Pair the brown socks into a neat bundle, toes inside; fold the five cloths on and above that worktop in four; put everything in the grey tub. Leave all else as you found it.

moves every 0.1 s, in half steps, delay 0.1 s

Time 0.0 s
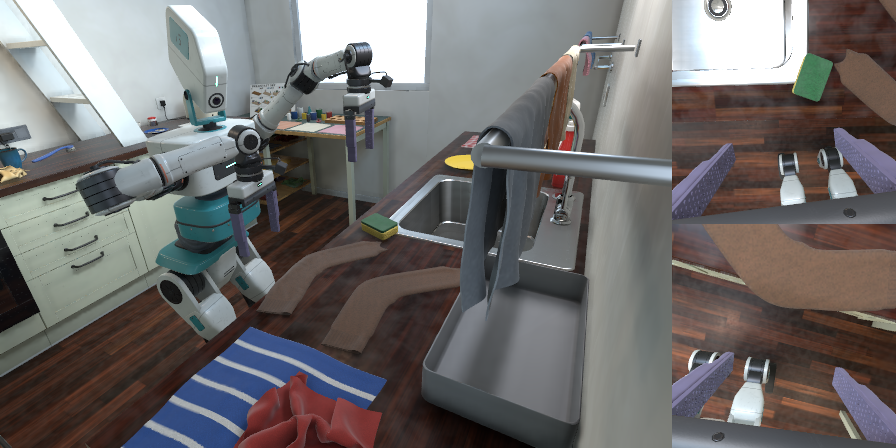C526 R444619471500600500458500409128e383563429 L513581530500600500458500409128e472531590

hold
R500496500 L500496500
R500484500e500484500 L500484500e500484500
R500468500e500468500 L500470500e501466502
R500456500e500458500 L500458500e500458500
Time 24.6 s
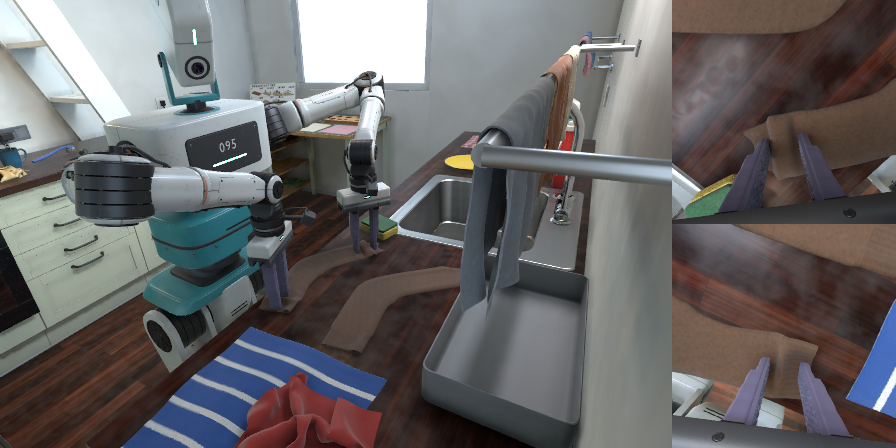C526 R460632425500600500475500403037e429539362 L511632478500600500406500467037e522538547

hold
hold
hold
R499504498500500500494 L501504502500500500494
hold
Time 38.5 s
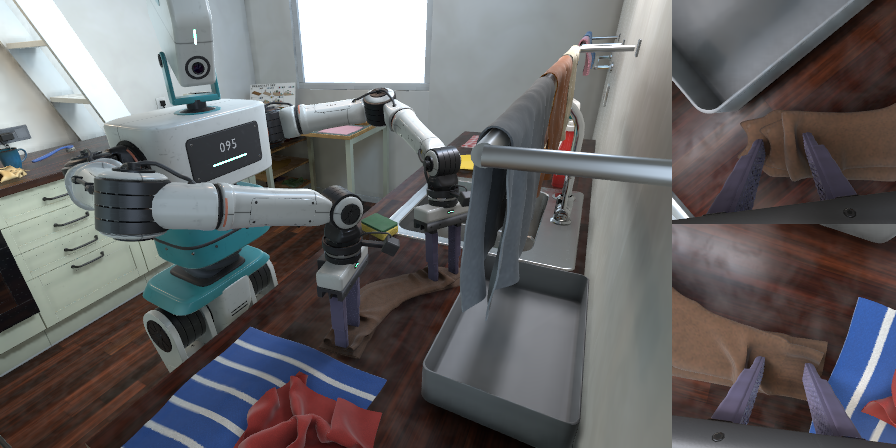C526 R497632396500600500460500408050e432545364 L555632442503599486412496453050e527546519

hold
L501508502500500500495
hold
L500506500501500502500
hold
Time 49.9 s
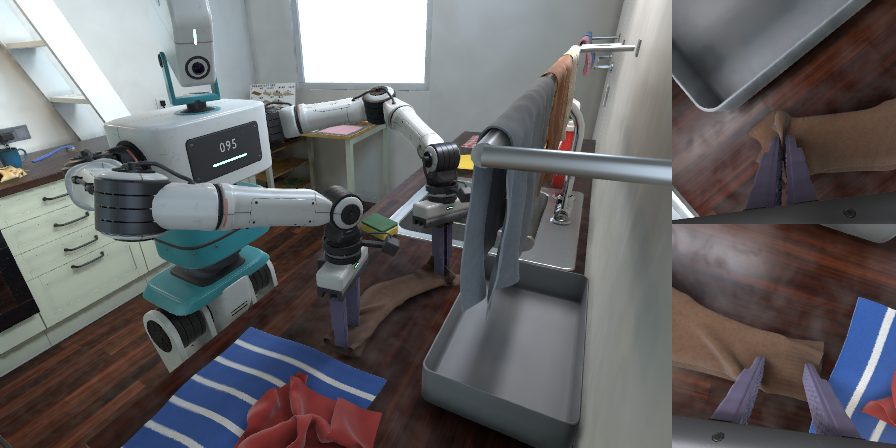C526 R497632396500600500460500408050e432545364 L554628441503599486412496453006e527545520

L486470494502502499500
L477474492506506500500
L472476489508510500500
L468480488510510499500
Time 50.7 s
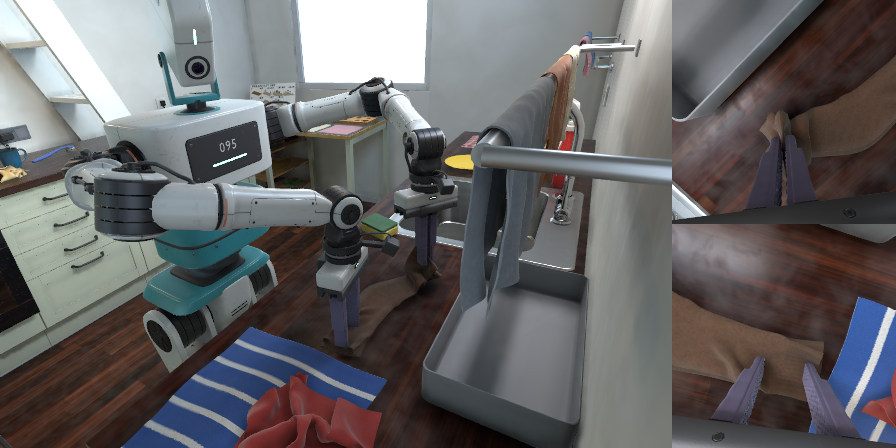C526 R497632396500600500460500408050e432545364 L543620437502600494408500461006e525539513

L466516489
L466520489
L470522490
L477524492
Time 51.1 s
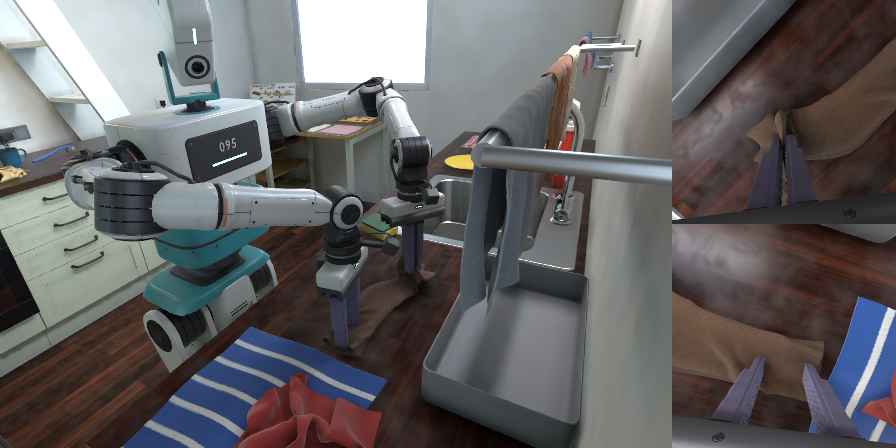C526 R497632396500600500460500408050e432545364 L535623435502600496408500462006e524539511

L482526495
L486524495
L491518496
L496510499
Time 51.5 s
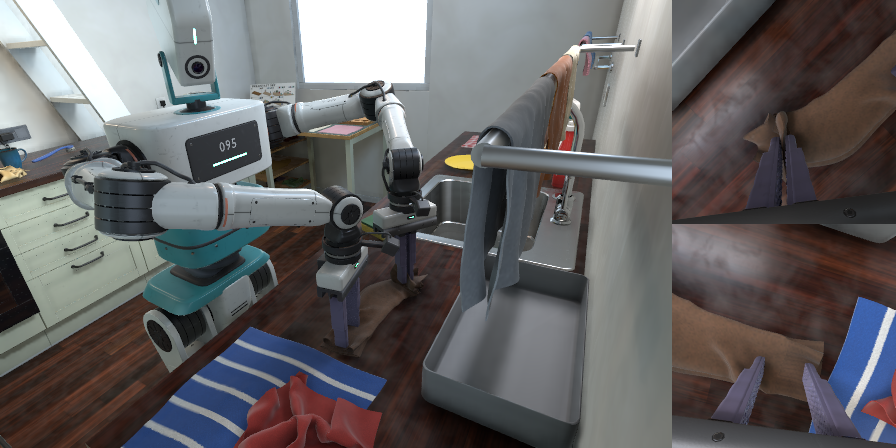C526 R497632396500600500460500408050e432545364 L531628433502600495408500462006e525541509

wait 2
L500502500
R499500498500500500497 L498502499
R499496496502502499500 L496498499500498500500
R498492494504504499494 L491496498500496500500
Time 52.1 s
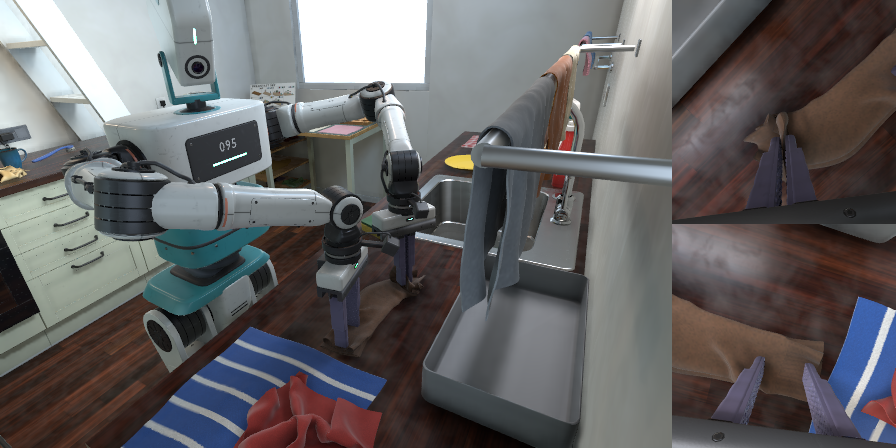C526 R497632395500600500460500408050e432545364 L530629433502600495408500462006e525541508

R496490493503504497500 L489492497502494499500
R496490493505504496490 L486492494502494501500
R498492492505506496500 L486494494502492501500
R498496492504504499500 L486496494502492501500
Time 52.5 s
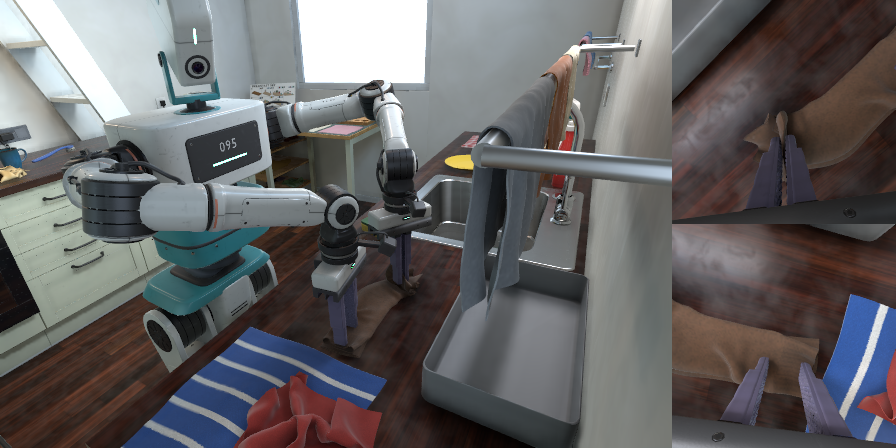C526 R497630394502600503457504410040e429544361 L528627432502600496409500458006e524540507

R496500493502502499500 L486500494501492502500
R496504493 L488502493501492502500
R498506494 L487504491502492501500
R498508494 L487506491502492501500
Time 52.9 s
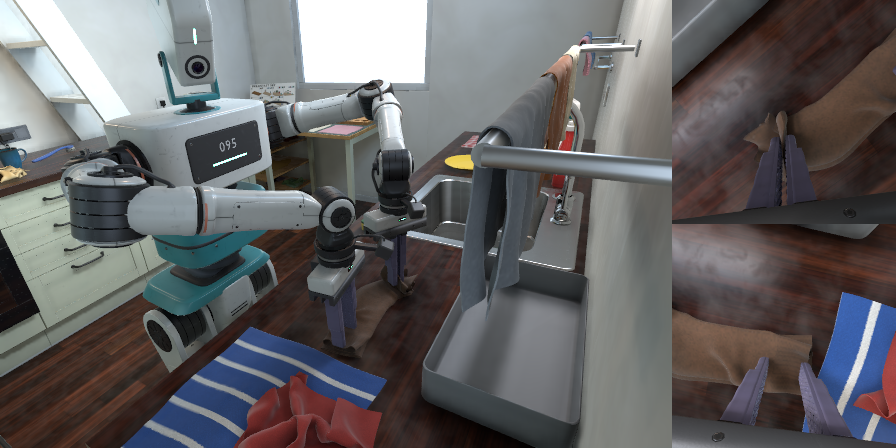C526 R496629392503600505455506411040e427545360 L525627431501600498412500453006e524540505

R498512494 L487510491502492501500
R499514496 L490510492502494501500
R499510498 L490508494502496499500
R499508498 L495506495500496500500
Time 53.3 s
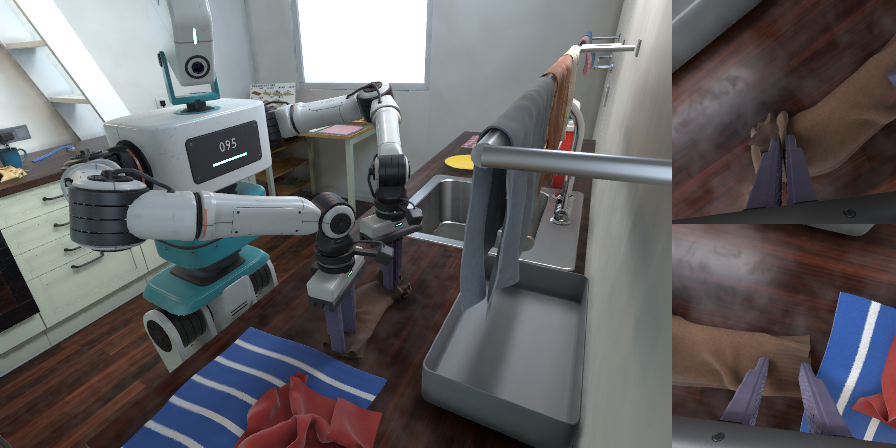C526 R496632391503600505455506411040e427546359 L522629429500600500415500448006e523541501

hold
L500502500
hold
hold
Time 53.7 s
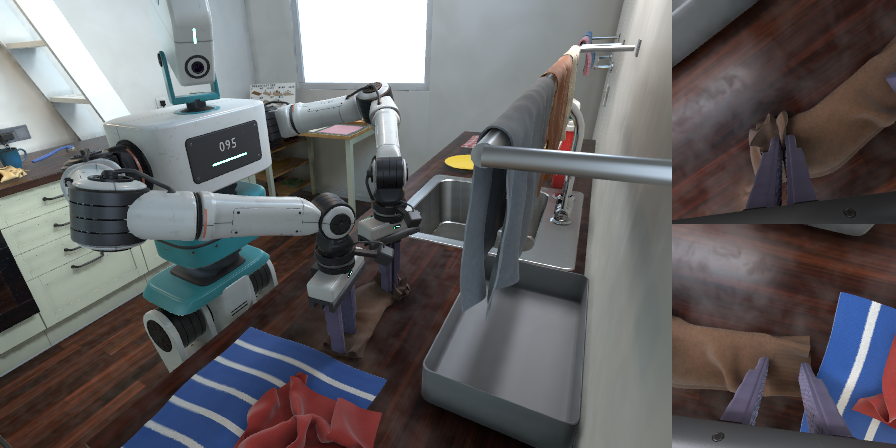C526 R496632391503600505455506411040e427546359 L522629429500600500416500446006e523541501

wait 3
L501504498500500500510
R499506498 L499506498500500500520
L498504499
L495502497
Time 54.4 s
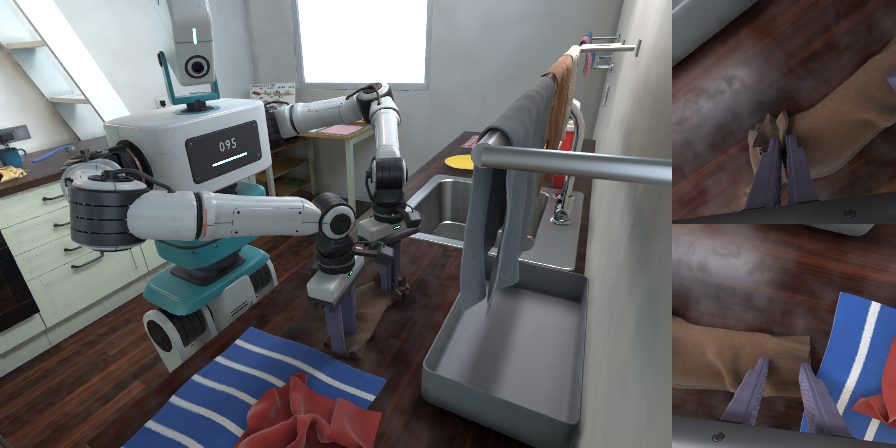C526 R496632391503600505455506411040e427546360 L521630429500600500416500446018e523541501

L495502495
R499506498502500499495 L494500493
L494494493
R499506498500500500490 L495486495
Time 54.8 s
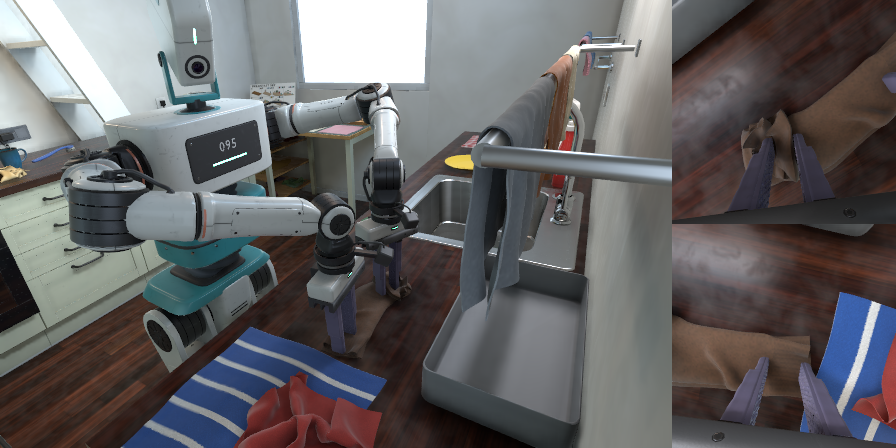C526 R496632391503600505455506411040e427546359 L520630428500600500416500446026e522541500

L497476497
R498506501501500502490 L499466498
R499506502502500501494 L500456500e495474504
R500506500502500499490 L500448500501500502509e493470506
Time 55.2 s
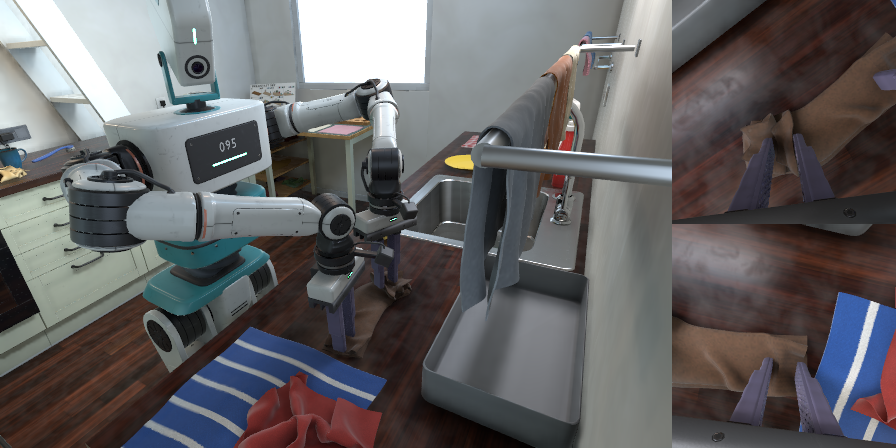C526 R496632391503600505455506411024e427546359 L519623427500600500416500446026e522539500

L501448502
R501504502500500500494 L502452506499500502515
L505456511499500502500
R499504502500500500493 L507458519499500504515
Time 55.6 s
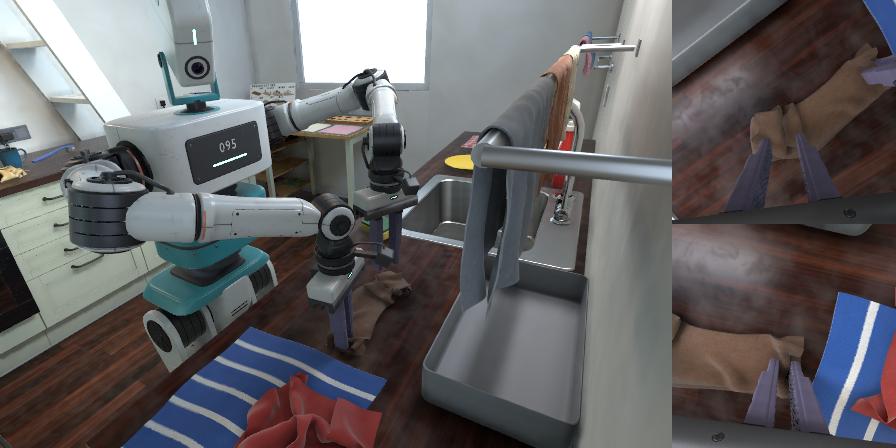C526 R496632391503600505455506411014e427546359 L520612428499600499416499446041e521533502

R498504501500500500493 L507460527497500505500
R500504500 L511462534497500505506
R500504500500500500495 L514464542499500504500
L517464547499500504507
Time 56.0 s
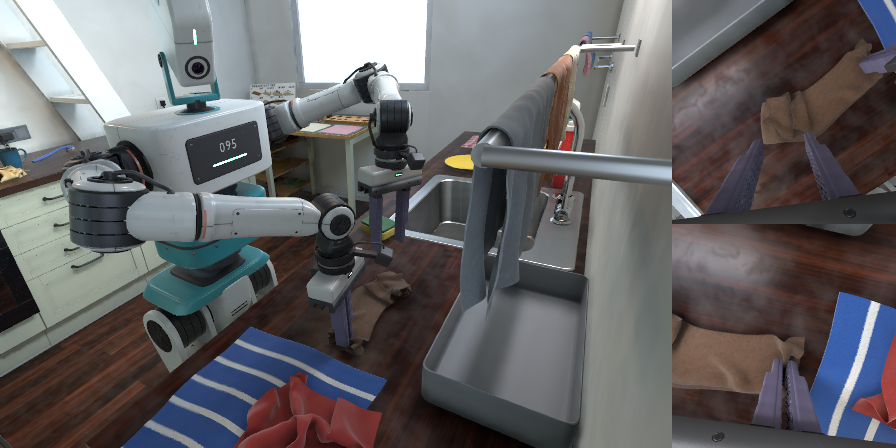C526 R496632391503600505455506411003e427546359 L522603435496600497416495447053e522530510

L520468557499500502500e502488562
L522470564497500503506e500490568
L524474572499500504500e499498573
L528478577499500504506e498504575
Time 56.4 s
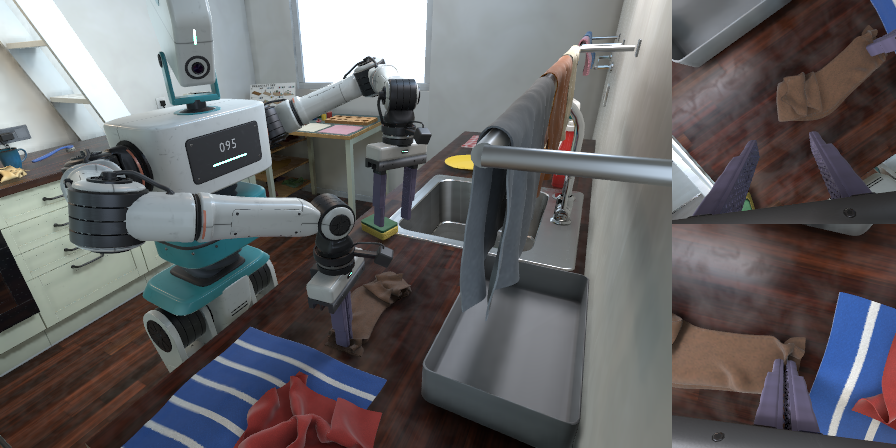C526 R496632391503600505455506411003e426546359 L526596448493600495416492447066e522528524

L529480583499500504500
L529484590499500504505
L528488588499500504500
L528492579499500504503
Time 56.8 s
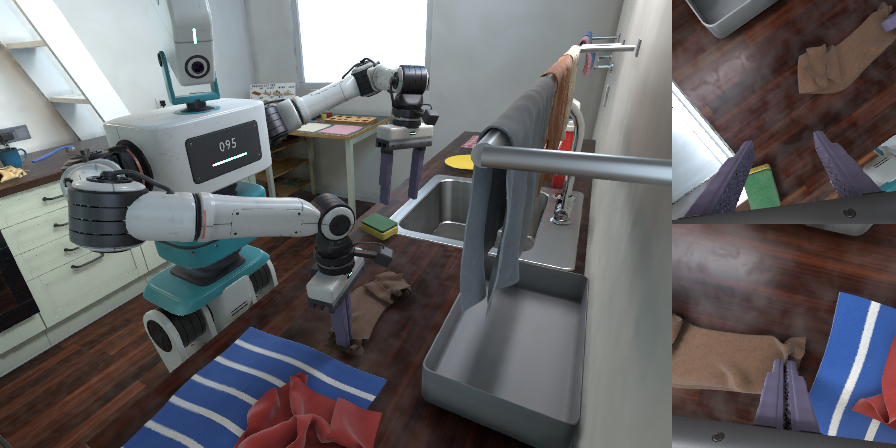C526 R496632391503600505455506411003e427546359 L532592467490599493416488447077e521530542

L524496566
L518500551501500502500e487508537
L510500528
hold
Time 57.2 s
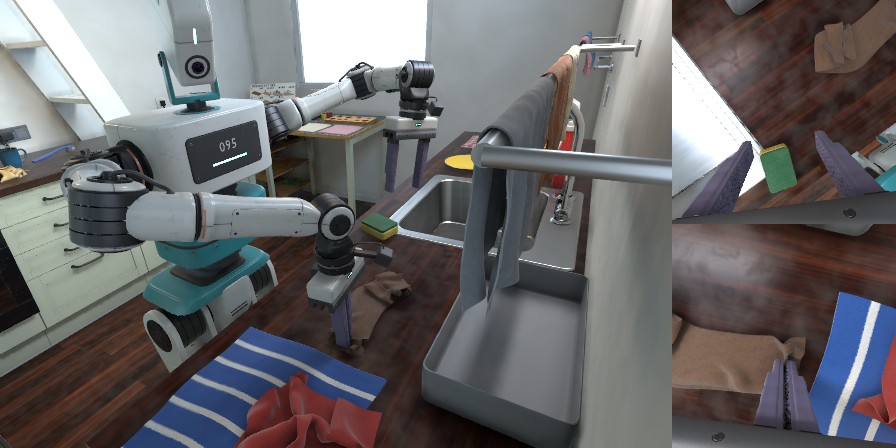C526 R496632391503600505455506411003e426546359 L537591481488599492416486447080e518534554

hold
hold
hold
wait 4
R500500500
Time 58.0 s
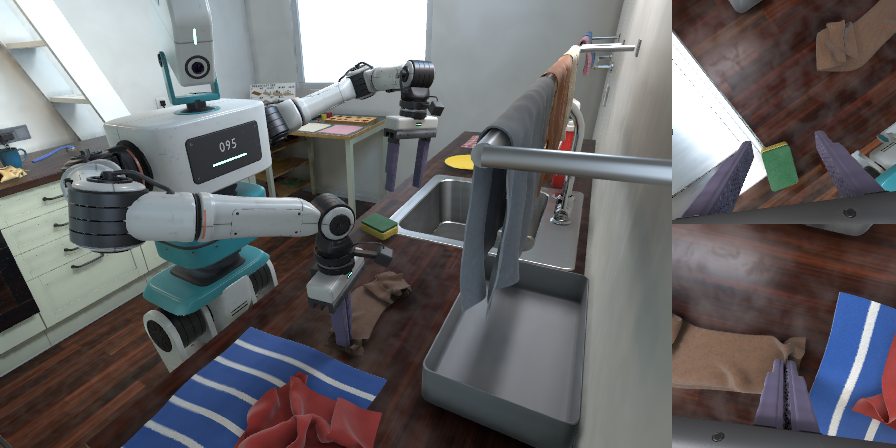C526 R496632391503600505455506411003e426546359 L537591481488599493416486447080e517534555

R501492502
R502482506501502498500
R504476507501504496500
R504472507499506496500
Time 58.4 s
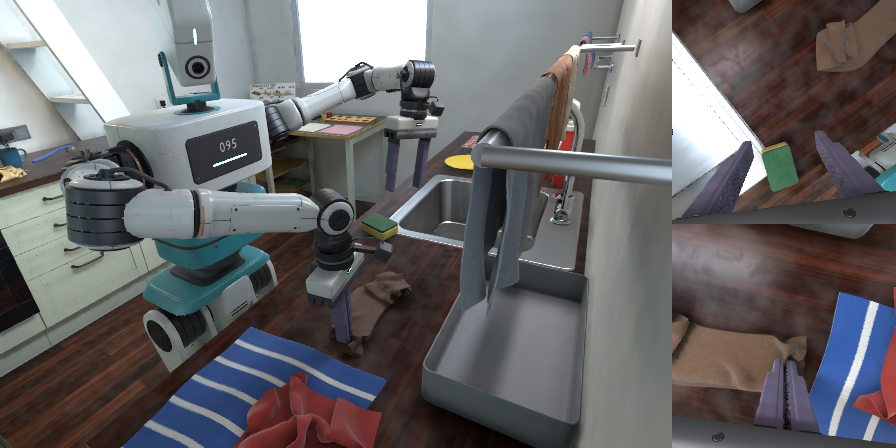C526 R496629392505600505454507411003e426545359 L537591481488599493416486447080e517534555

R504472505499506496500
R504472507501504496500
R504474507501504498500
R504478505499504498500
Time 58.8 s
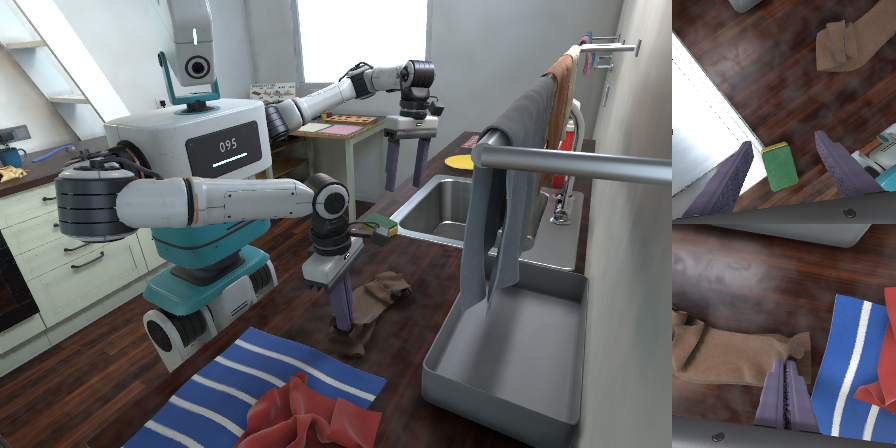C526 R497623393508600505451508413003e425542359 L537591481488599493416486447080e517534555

R501486504
R501494502
hold
hold
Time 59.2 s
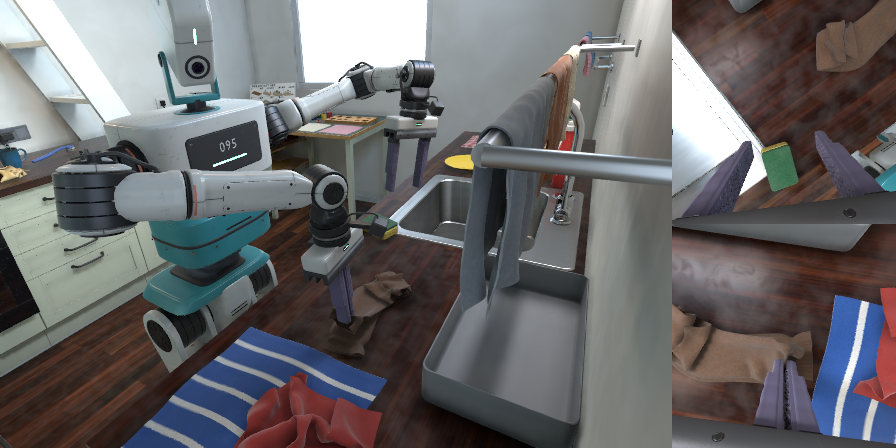C526 R497620394509600504450508414003e425541359 L537591481488599493416486447080e517534555

hold
R504492505501502498500
R508480512501504498500
R512470520501506498500
R517466524503506497500
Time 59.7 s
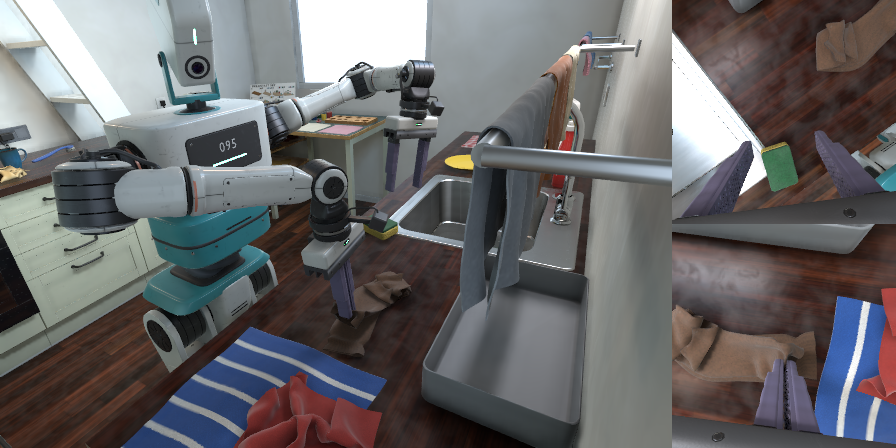C526 R498618396510599505448509415003e425540359 L537591481488599493416486447080e517534555

R521464530503506497500e512478515
R522466535503508497500
R527470536503508495500
R527478538505508495500
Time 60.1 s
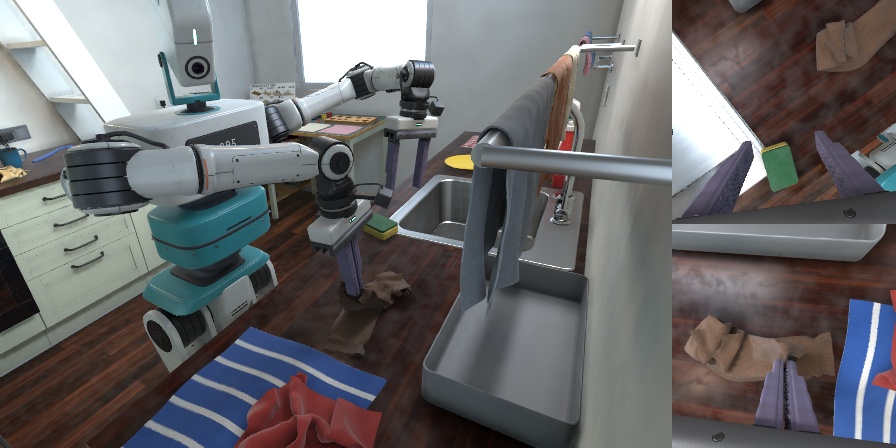C526 R503610403512599507444513418003e428536363 L537591481488599493416486447080e517534555

R530484541504510493500
R531486543502512493500
R534488547502512493500
R534490549504510493500
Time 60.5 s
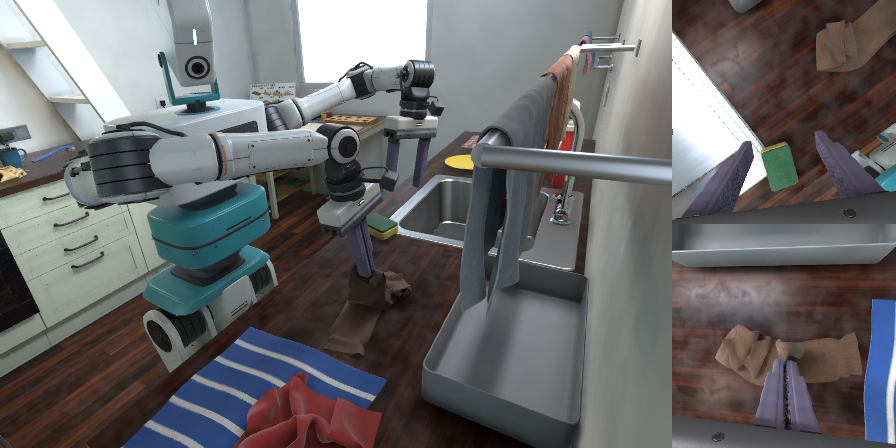C526 R509606412518598508439517423003e433534367 L537591481488599493416486447080e517534555

R536492546505510495500
R534494542505510495500
R534500540502510493500
R533506538502510493500e523496529
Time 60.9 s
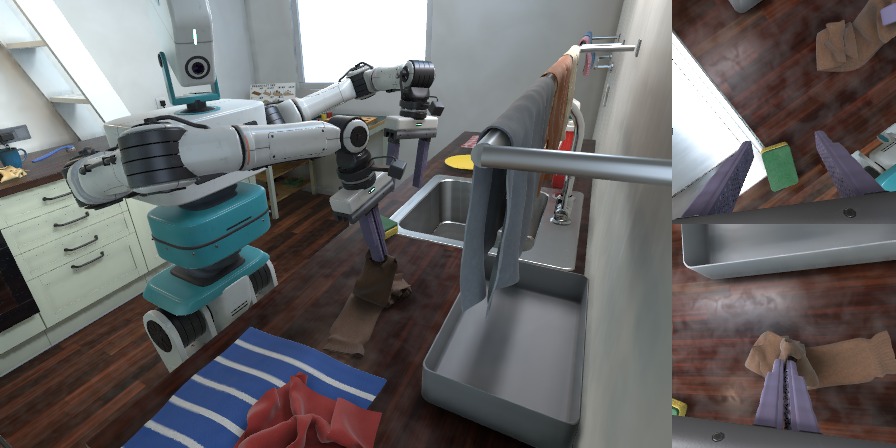C526 R517605422522597509434522428003e439534374 L537591481488599493416486447080e517534555

R535516536502508493500
R536524534502506493500
R536534532504506493500
R536538532504508491500
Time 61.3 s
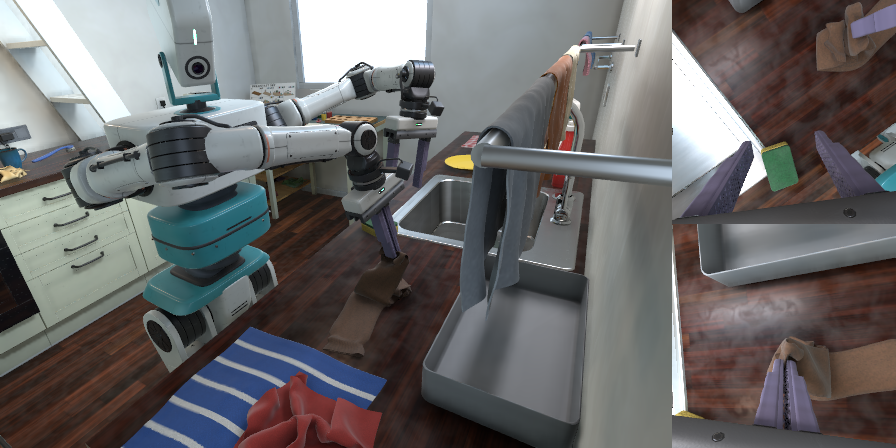C526 R525609430527596509431526432003e445535381 L537591481488599493416486447080e517534555

R535538528502508493500
R532538526502506493500
R530540525
R529540521503502495500
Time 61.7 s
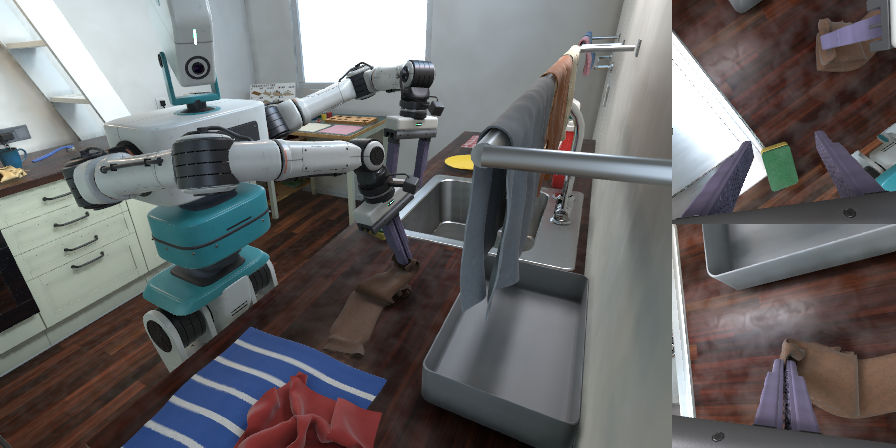C526 R531616436532594510429530436003e450540386 L537591481488599493416486447080e517534555

R526538518
R523536514501502498500
R518530512501502498500
R513522509
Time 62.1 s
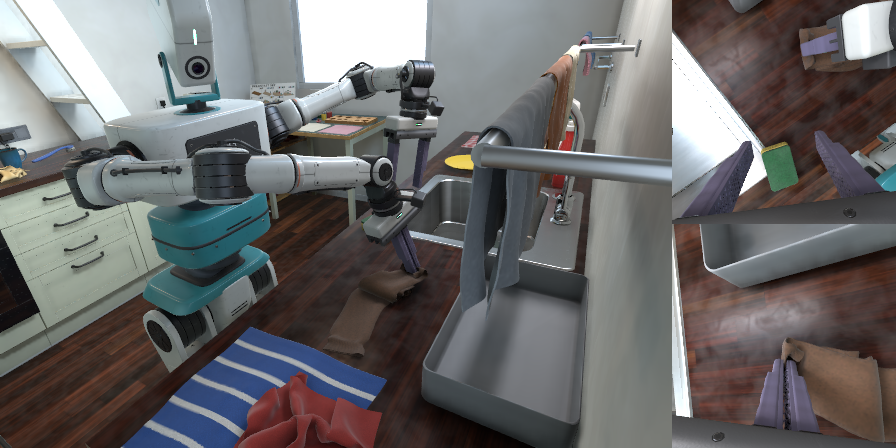C526 R538626441534594510429533438003e454546392 L537591481488599493416486447080e517534555

R505512505501500498500
hold
hold
hold
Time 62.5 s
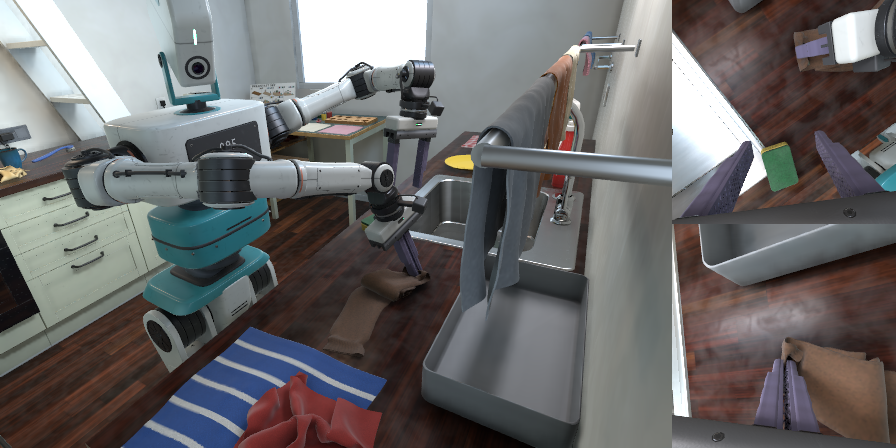C526 R539628442535593511430534438003e454549393 L537591481488599493416486447080e517534555

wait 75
R502502499500500500513
R504502501500500500523
R505502505
R508500506500502500532
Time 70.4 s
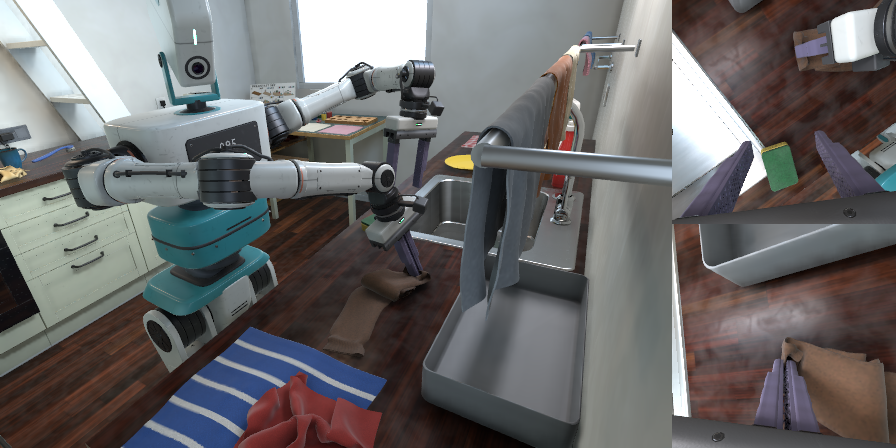C526 R539628441535593511430534438003e455549393 L537591481488599493416486447080e517534555

R508498506
R508498506500500500500
R510498506
R510498506
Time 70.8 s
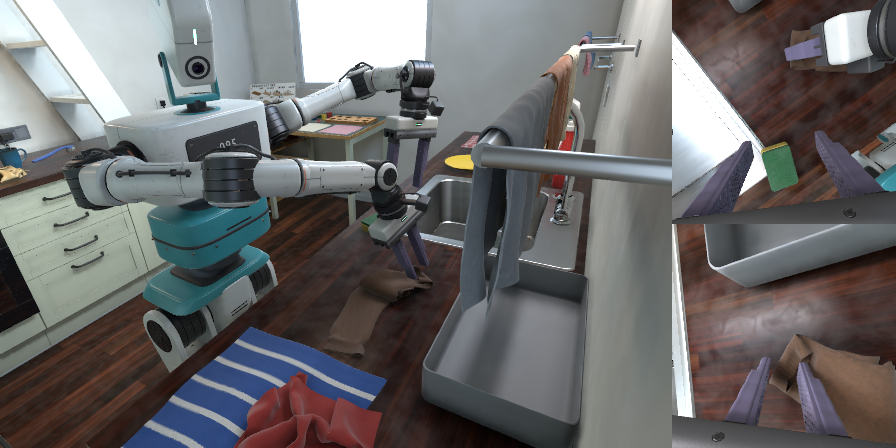C526 R541628443535593511429534438035e456549396 L537591481488599493416486447080e517534555

R510496508
R508490506
R503478503
R498464499
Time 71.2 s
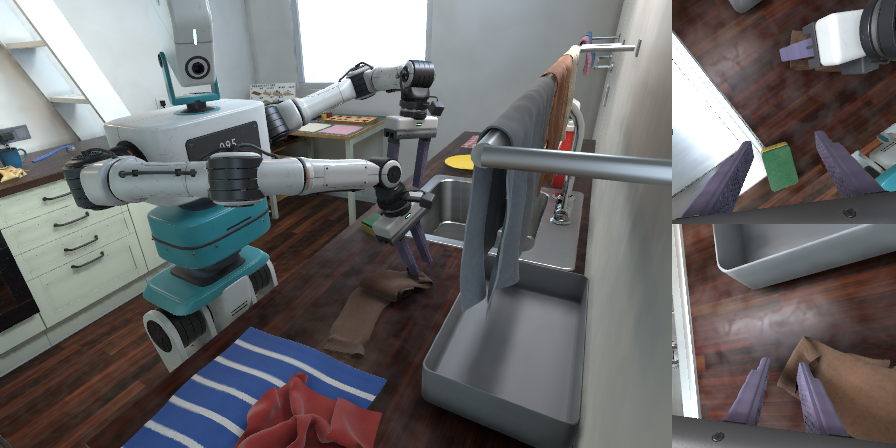C526 R543627444535593511429534438035e457550398 L537591481488599493416486447080e517534555

R490454492
R484450488
R476460480499494504500
R467474470497488511500
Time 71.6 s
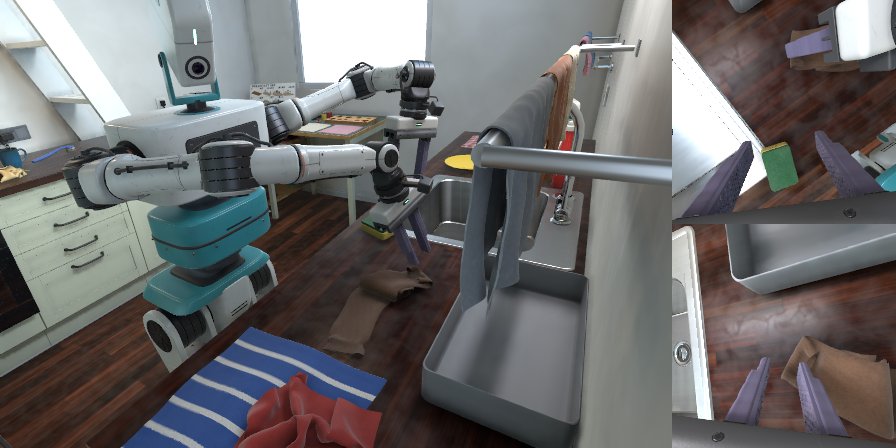C526 R541618443535593511429534438035e455544395 L537591481488599493416486447080e517534555

R457482456495486512500
R448484446495486512500
R443486437495486514500
R440488432495486514500e468482453
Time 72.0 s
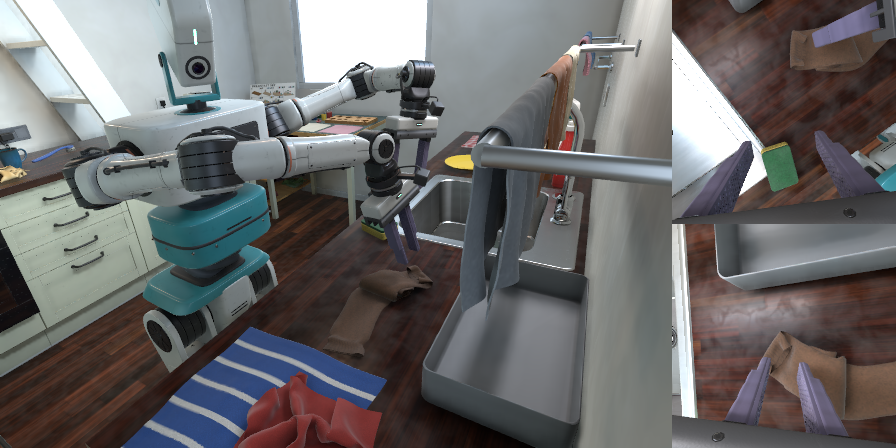C526 R532613434527596511434526430035e450541387 L537591481488599492416486447080e517534555

R440492432493486512500
R440496432493488512500
R445498436495488514500
R448502440495486512500
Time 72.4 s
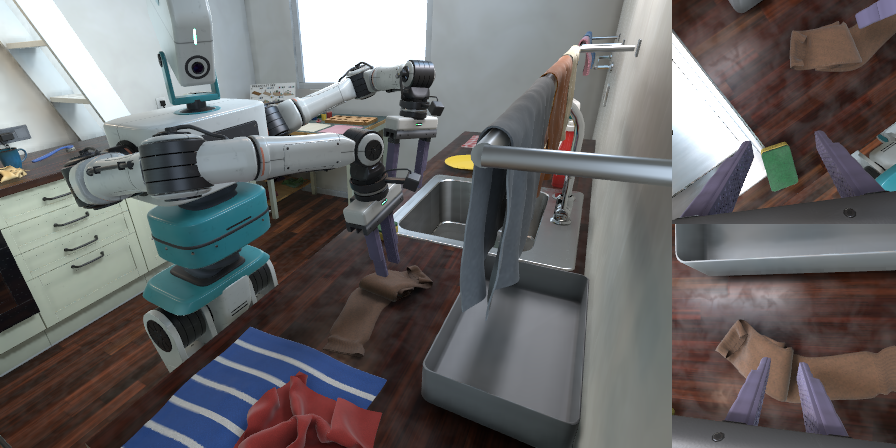C526 R519611418517598508439517423035e442537376 L537591481488599492416486447080e517534555

R451512443494486510500
R452522445492488510500
R454532446492490510500
R455540448492490510500
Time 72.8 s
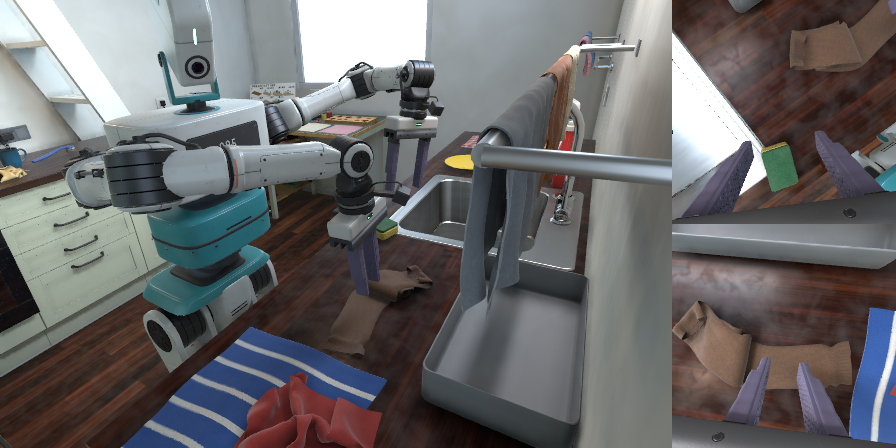C526 R508613405509599506446510416035e435538368 L537591481488599493416486447080e517534555

R460542451494490508500e478508479
R466540458496490507500
R472534466495492505500
R479528475497494505500
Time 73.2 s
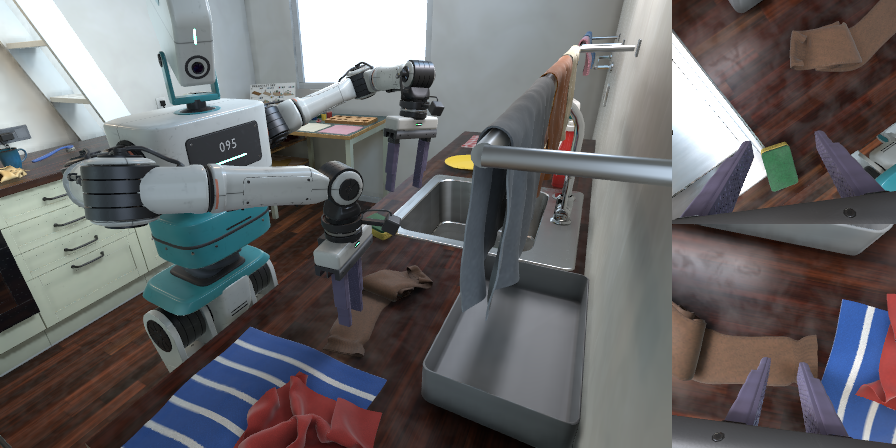C526 R499622395502600502453503412035e430541363 L537591481488599493416486447080e517534555

R488514487
R497504497498500501500
R500500500
hold
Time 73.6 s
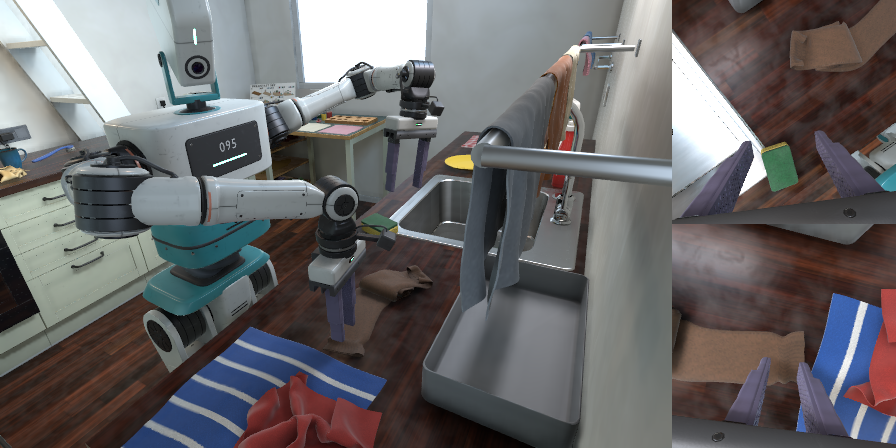C526 R496626391500600500455500411035e428542361 L537591481488599493416486447080e517534555

R500502500
R503516495
R506530490
R504530493
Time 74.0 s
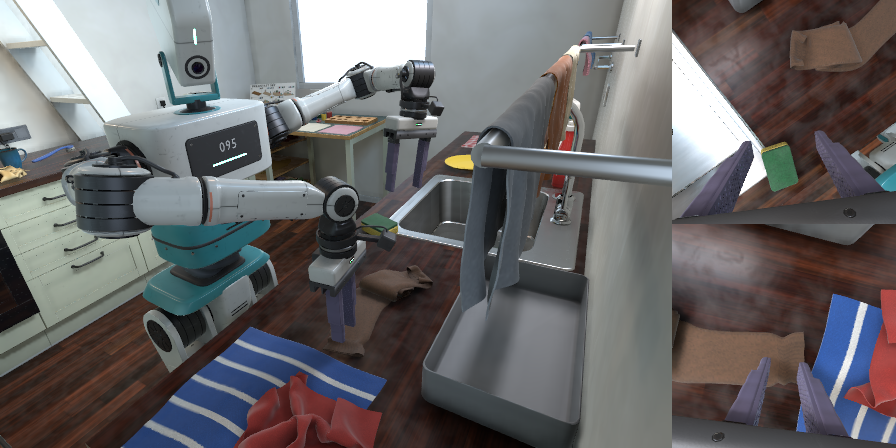C526 R496627391500600500455500411035e429543361 L537591481488599493416486447080e517534555

R501524498
R500516500
R500508500
R500504500
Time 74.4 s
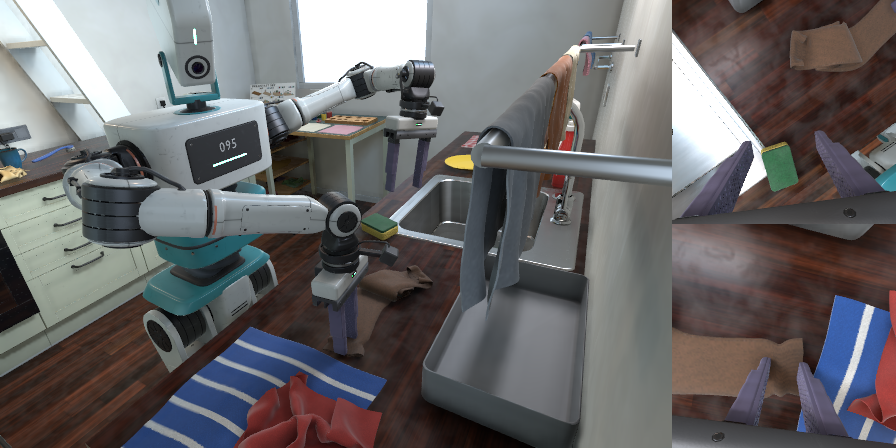C526 R496632390500600500455500411035e429546361 L537591481488599493416486447080e517534555

R500504500500500500494
hold
hold
hold
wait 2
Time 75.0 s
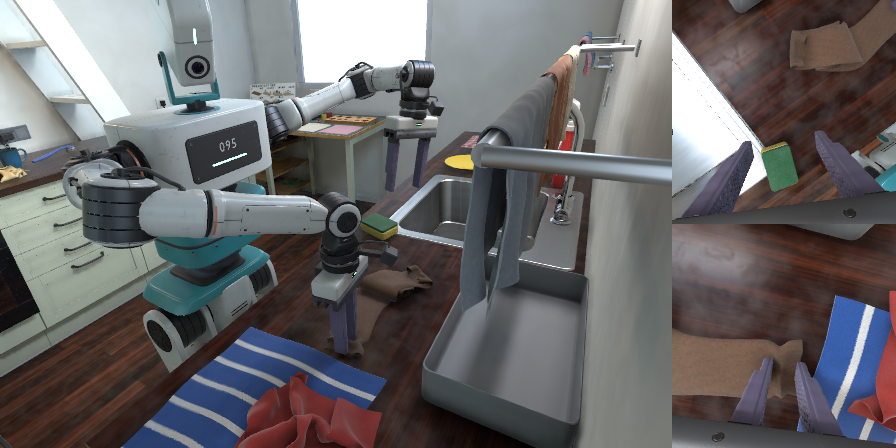C526 R496632390500600500455500411029e429546361 L537591481488599493416486447080e517534555

R500504500500500500495
hold
R500504500500500500495
hold
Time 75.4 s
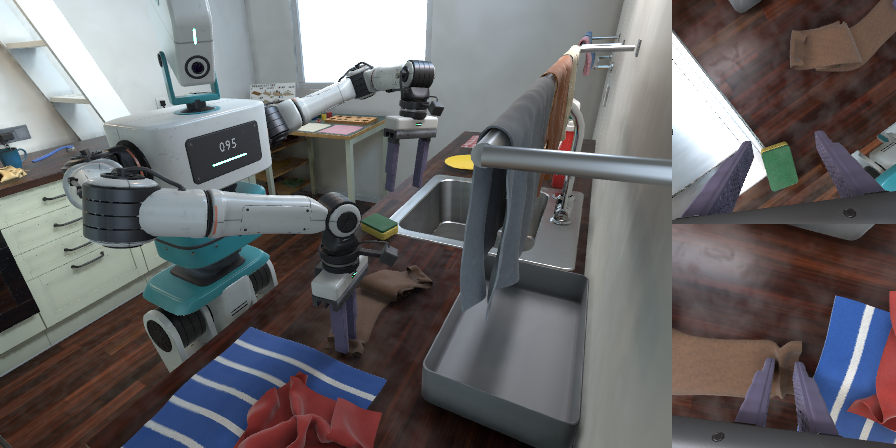C526 R496632390500600499455500411020e429546361 L537591481488599493416486447080e517534555

R500504500501500502495
hold
R500504500502500499500
hold
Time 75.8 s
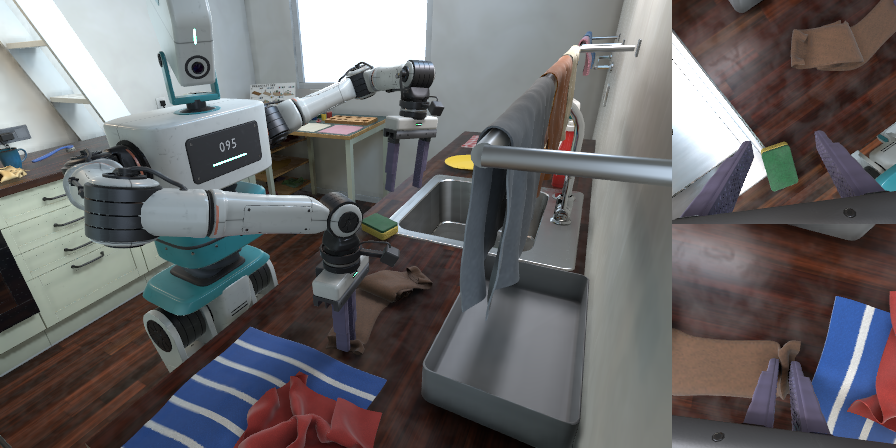C526 R497632390500600500455500411015e430546362 L537591481488599493416486447080e517534555

R498504501500500500493
R500504500500500500493
R500504500500500500495
hold
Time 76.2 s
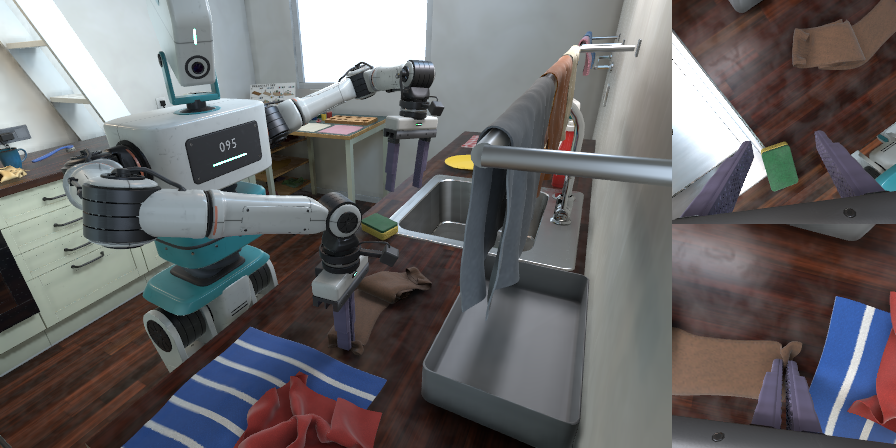C526 R497632390500600500455500411003e429546361 L537591481488599493416486447080e517534555

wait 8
R499492504502502499500
R500480506501502498500
R503466510503504495500
R506458513503506495500
